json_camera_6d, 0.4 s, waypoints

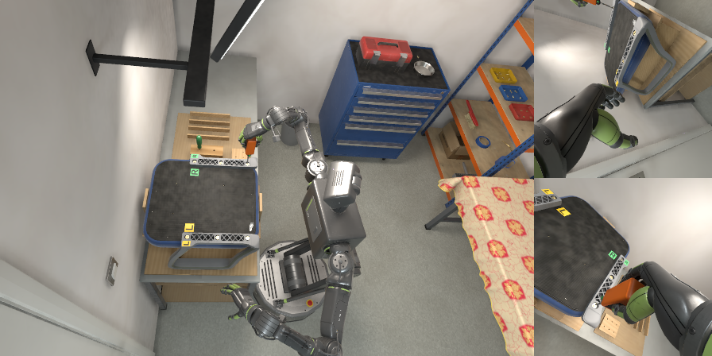R -77 -153 1581, -14 49 86, -99 2 -17, 36, tips 15 21 124, 21 71 125, 4 72 124, -13 69 121, -27 68 109. L -135 467 1255, -68 46 57, 14 85 -52, 73, tips 15 -3 125, 21 -91 126, 4 -91 125, -13 -91 122, -27 -92 108. Base. Camera 2486, 13 -52 -84
{"right": {"position": [-0.077, -0.153, 1.581], "rotation": [0.097, 0.873, -0.477, -0.986, 0.019, -0.166], "gripper": 0.036, "thumb": [0.015, 0.021, 0.124], "index": [0.021, 0.071, 0.125], "middle": [0.004, 0.072, 0.124], "ring": [-0.013, 0.069, 0.121], "little": [-0.027, 0.068, 0.109]}, "left": {"position": [-0.135, 0.467, 1.255], "rotation": [0.721, 0.273, 0.637, 0.135, 0.846, -0.516], "gripper": 0.073, "thumb": [0.015, -0.003, 0.125], "index": [0.021, -0.091, 0.126], "middle": [0.004, -0.091, 0.125], "ring": [-0.013, -0.091, 0.122], "little": [-0.027, -0.092, 0.108]}, "base": [0.000, 0.000, 0.000]}

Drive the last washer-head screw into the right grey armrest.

{"right": {"position": [-0.078, -0.149, 1.590], "rotation": [0.089, 0.874, -0.478, -0.989, 0.020, -0.147], "gripper": 0.020, "thumb": [0.020, 0.065, 0.105], "index": [0.020, 0.046, 0.117], "middle": [0.004, 0.059, 0.120], "ring": [-0.012, 0.064, 0.120], "little": [-0.027, 0.068, 0.109]}, "left": {"position": [-0.136, 0.467, 1.256], "rotation": [0.722, 0.274, 0.635, 0.136, 0.845, -0.518], "gripper": 0.073, "thumb": [0.015, -0.002, 0.125], "index": [0.021, -0.091, 0.126], "middle": [0.004, -0.091, 0.125], "ring": [-0.013, -0.091, 0.121], "little": [-0.027, -0.092, 0.108]}, "base": [0.000, 0.000, 0.000]}
